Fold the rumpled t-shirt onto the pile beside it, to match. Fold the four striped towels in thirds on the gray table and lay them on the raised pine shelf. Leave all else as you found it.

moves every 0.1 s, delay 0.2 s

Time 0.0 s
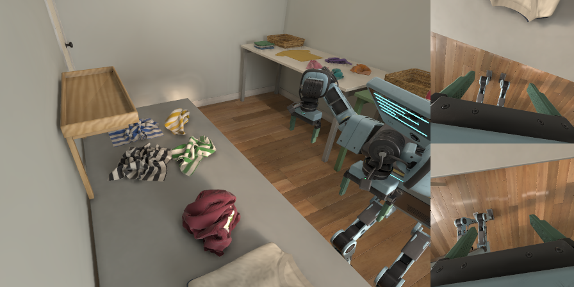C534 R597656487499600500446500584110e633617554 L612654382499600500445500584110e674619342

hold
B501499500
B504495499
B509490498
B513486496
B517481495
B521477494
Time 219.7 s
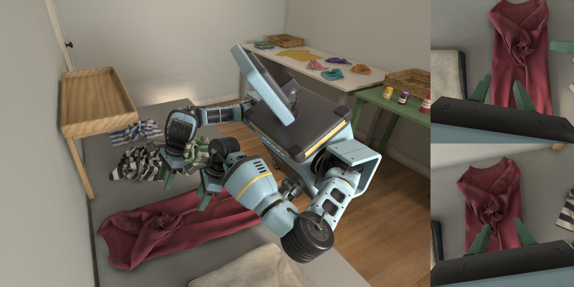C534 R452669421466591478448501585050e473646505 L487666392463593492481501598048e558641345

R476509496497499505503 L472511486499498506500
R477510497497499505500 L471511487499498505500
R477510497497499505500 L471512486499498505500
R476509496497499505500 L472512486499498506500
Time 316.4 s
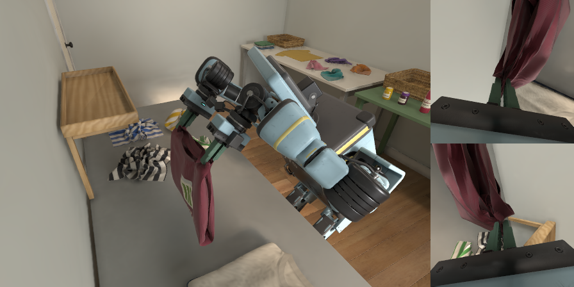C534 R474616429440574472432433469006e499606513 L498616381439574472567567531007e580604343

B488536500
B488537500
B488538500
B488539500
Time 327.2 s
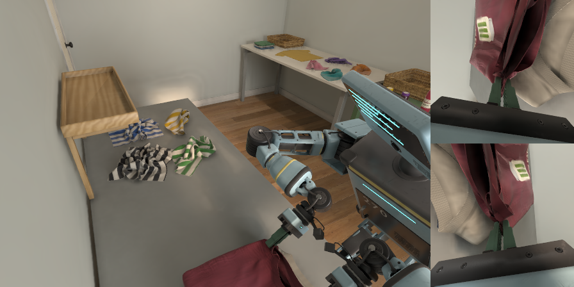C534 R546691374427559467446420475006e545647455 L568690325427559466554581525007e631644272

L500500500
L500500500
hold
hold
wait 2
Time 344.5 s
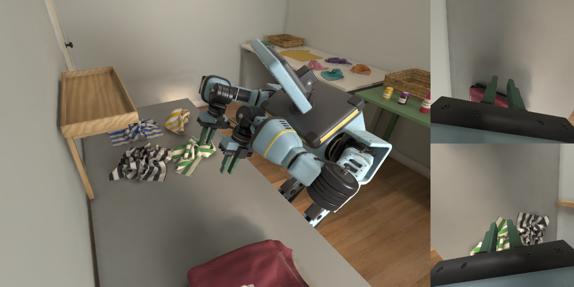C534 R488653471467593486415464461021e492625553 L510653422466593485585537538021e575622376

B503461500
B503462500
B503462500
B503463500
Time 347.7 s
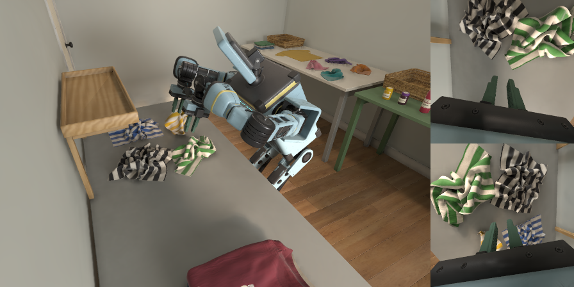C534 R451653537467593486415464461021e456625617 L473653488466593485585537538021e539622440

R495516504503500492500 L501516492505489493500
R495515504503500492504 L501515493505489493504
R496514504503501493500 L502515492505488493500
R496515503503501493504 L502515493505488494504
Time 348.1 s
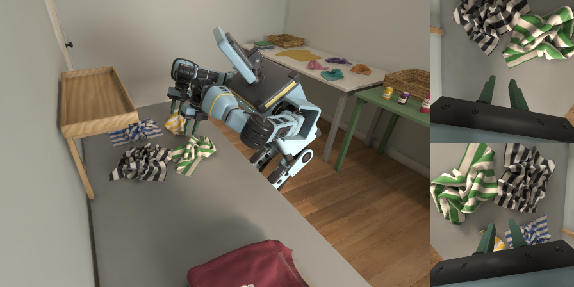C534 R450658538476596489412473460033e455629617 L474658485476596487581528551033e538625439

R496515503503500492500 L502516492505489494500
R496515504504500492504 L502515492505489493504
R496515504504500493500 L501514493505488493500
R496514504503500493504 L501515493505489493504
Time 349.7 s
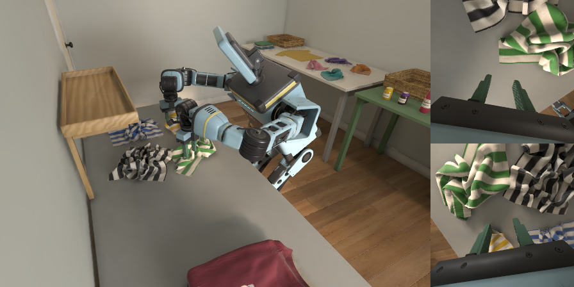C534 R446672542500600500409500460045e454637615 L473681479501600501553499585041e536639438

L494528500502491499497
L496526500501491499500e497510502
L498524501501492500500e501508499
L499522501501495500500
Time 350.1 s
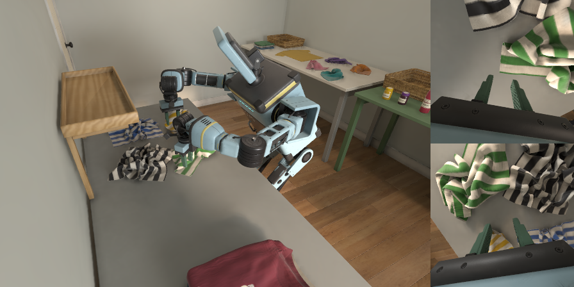C534 R446672542500600500409500460045e454637615 L470694478502600503541496591038e535645439

L500521500
L499519500
L500517500
L500513500
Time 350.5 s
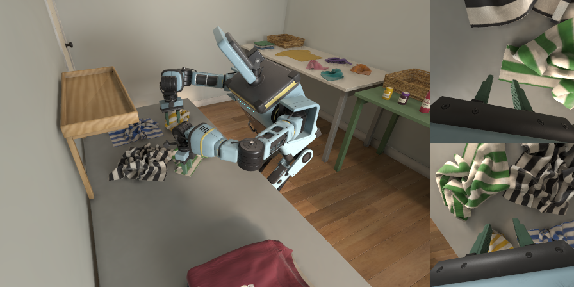C534 R446672542500600500409500460045e454637615 L470703479502600504535495594038e535649439

L500509500
hold
hold
L500500500500500500494
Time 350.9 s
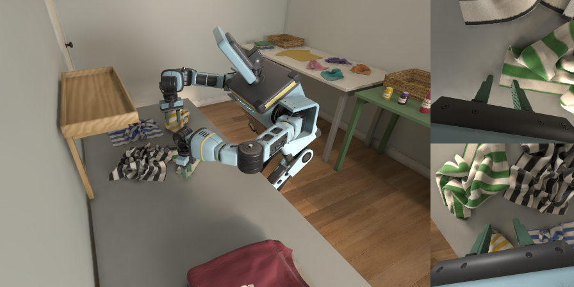C534 R446672542500600500409500460045e454637615 L470709479502600504535495593038e535651439

hold
hold
hold
L500500501500500500494
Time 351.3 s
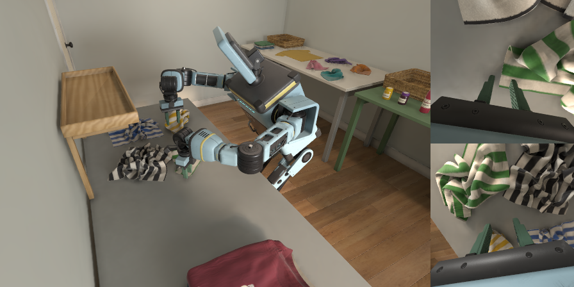C534 R446672542500600500409500460045e454637615 L470709479502600504535495593032e535651439

hold
L501500501500500500493
L501500502
L501500502500500500494
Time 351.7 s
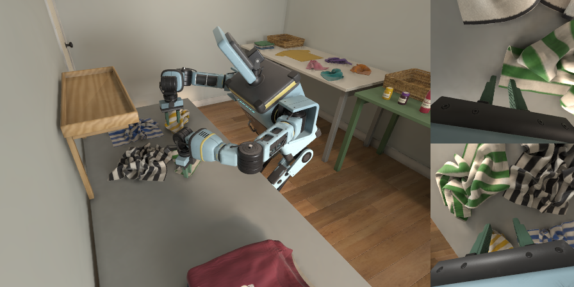C534 R446672542500600500409500460045e454637615 L470709479502600504535495593020e535651439

L501500503
L501500503500500500496
L501500503
L501500503
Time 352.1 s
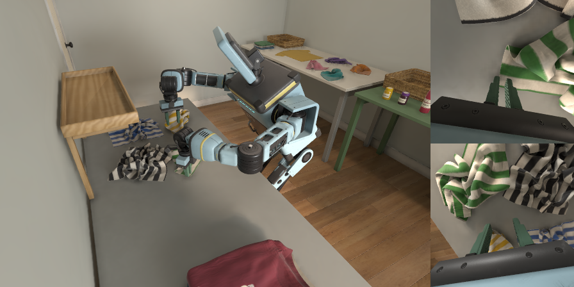C534 R446672542500600500409500460045e454637615 L470709480502600504535495593008e535652439

hold
hold
hold
L500500500500500500492
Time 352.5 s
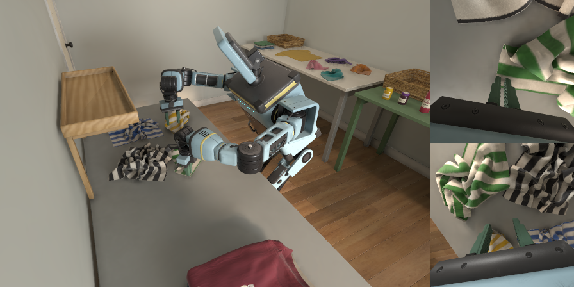C534 R446672542500600500409500460045e454637615 L470709481502600504535495593008e535652439

hold
hold
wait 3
L499499498500500500513
L499498496500500500525
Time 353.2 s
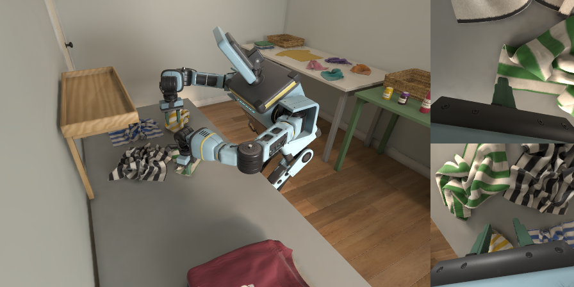C534 R446672542500600500409500460045e454637615 L470709481502600504535495593000e535652439

L499498495
L498498496500500501523
hold
L499500499
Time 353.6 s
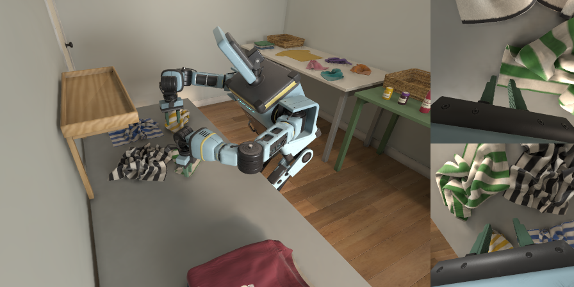C534 R446672542500600500409500460045e454637615 L470708479501600504535496593038e535651439

hold
L500501499
L500503500
L500504500
L500505500
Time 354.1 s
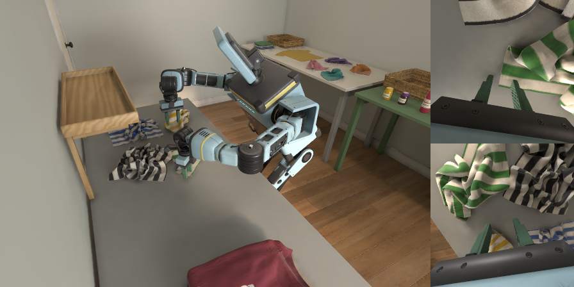C534 R446672542500600500409500460045e454637615 L469708479501600504535496593038e535652439

L500505500
L500504500
hold
hold
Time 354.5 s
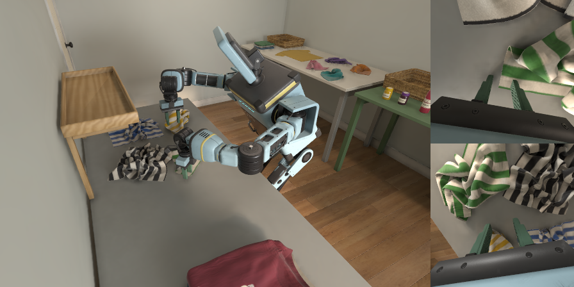C534 R446672542500600500409500460045e454637615 L469709479501600504535496594038e535652439

L501504501500499499495
L501504501500500499490
L501504502
L502503503501500500494
L502503504
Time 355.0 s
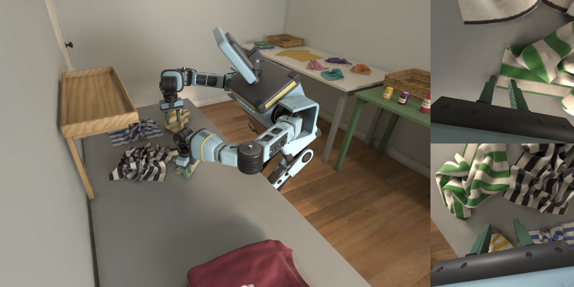C534 R446672542500600500409500460045e454637615 L469709479501600503535497594028e535652439

L501503502500500500493
L501503502
L502503502500500499494
hold
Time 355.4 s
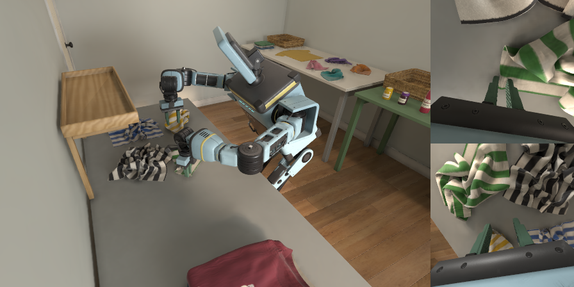C534 R446672542500600500409500460045e454637615 L470709480501600504535496594016e535652439

L501503502500500500497
L501503502
L501503502500500500503
hold
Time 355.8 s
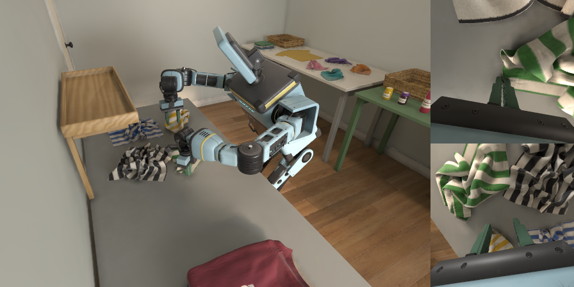C534 R446672542500600500409500460045e454637615 L470709481501600504535496594005e535652439

L501503501
hold
L500500500
hold
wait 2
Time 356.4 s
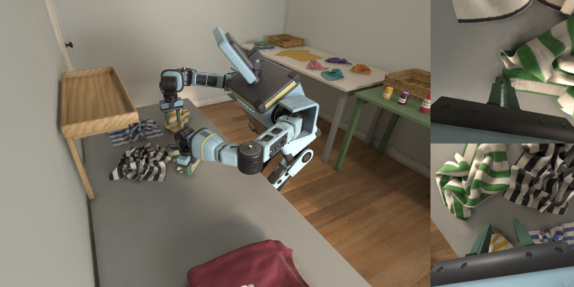C534 R446672542500600500409500460045e454637615 L470709481501600504535496594007e535652439

hold
L500501500500500500493
hold
hold
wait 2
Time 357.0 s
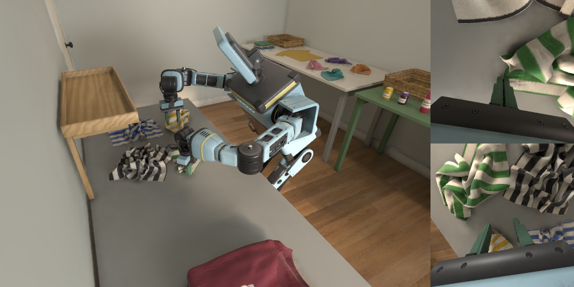C534 R446672542500600500409500460045e454637615 L470709481501600504535496594002e535652439

hold
L499492494499503501500
L499484488499507501500
L499481485499508501500
L500482484498508500500
L500482483498508500500
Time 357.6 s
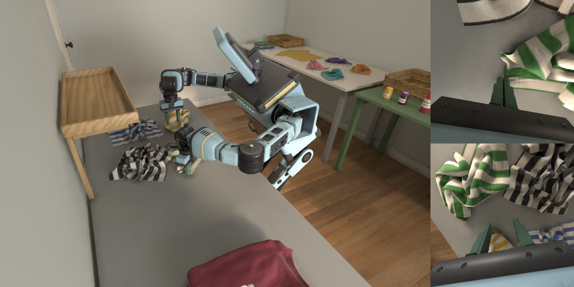C534 R446672542500600500409500460045e454637615 L470705478500600503541497591002e537650438

L501483483498508500500
L503484482499509500500
L503484481499510500500
L504485480500510500500
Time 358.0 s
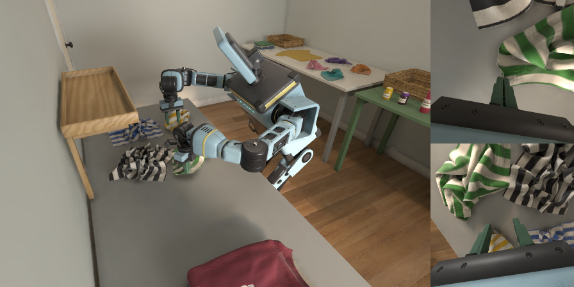C534 R446672542500600500409500460045e454637615 L470697470500600500552500586002e539646436

L504485480500509500500
L505485478500509500500e510491493
L505486477500509500500e511490493
L506487477500509500500
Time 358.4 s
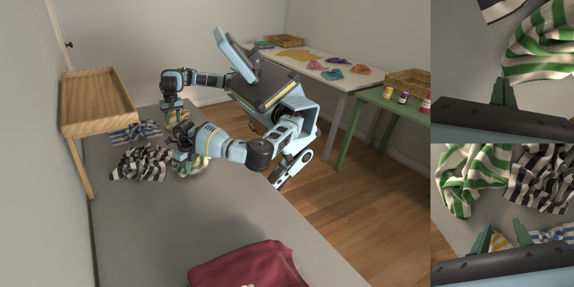C534 R446672542500600500409500460045e454637615 L472691462500600500563500577002e543643433

L507487476500509500500
L508488474500510500500
L507488475500509500500
L505493485499505500500
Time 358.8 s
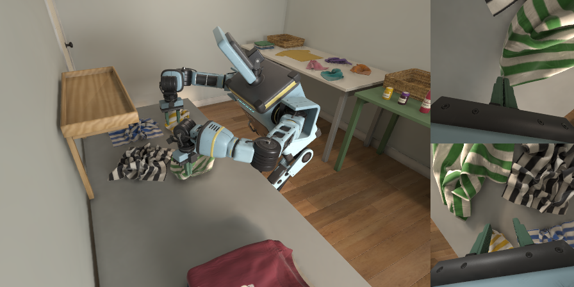C534 R446672542500600500409500460045e454637615 L475685452500600500573500568002e549641429

L502498495499502500500
hold
hold
hold
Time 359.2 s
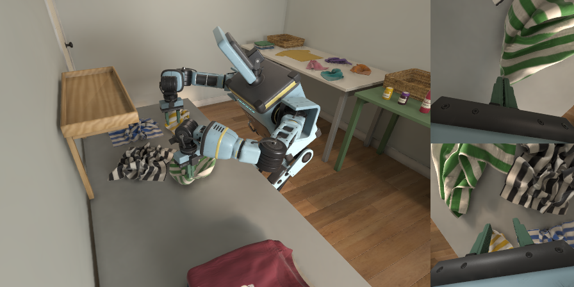C534 R446672542500600500409500460045e454637615 L477682446500600500578500563002e551640428

hold
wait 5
R505505488 L505500496500502500500
R509510476500500500497 L510500492500503500500
R511512469 L513500489501504500500
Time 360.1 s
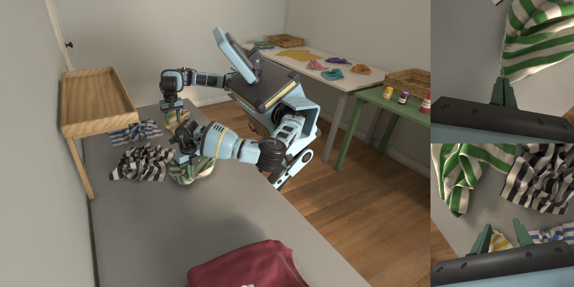C534 R446673540500600500408500460045e454637614 L478682446500600499578500562002e551640428

R511512470 L513500490501504500500
R511512471 L513499491500504500500
R511511471 L512499491500504500500
R512511471e505502474 L512500490500504500500
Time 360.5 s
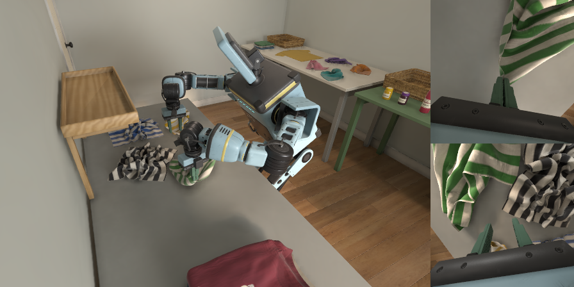C534 R451678527500600500408500460042e455640602 L484682442500600500582500558002e557641425

R511512471500500500497e506501474 L513501490500504500500e515499495
R511511471 L513500491500504500500e514497495
R511511470 L512499491500504500500
R511513471 L512501491500504500500
